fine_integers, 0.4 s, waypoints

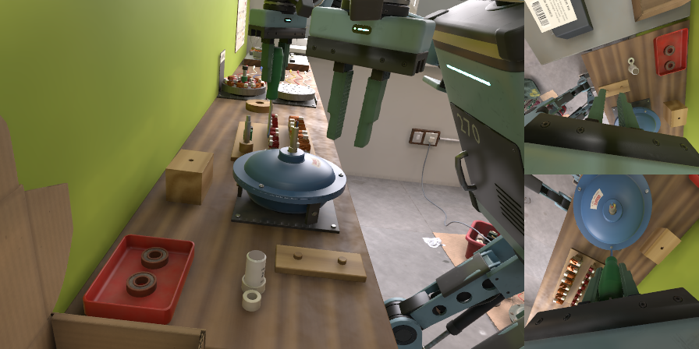R 492 -125 238, -1 0 -100, 71 70 0, 27. L 399 268 258, 1 -1 -100, 87 -50 1, 22. Base. Camera 484 689 387, 1 -91 -42, -99 -5 9
49224,-12473,23795,-12111,-28908,-30,2684,39920,26758,25786,27095,15657,85,2169,0,0,0

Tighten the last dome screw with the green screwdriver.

49288,-12301,23811,740,-31345,-51,0,39906,26765,25788,27093,15657,86,2169,4,1,0
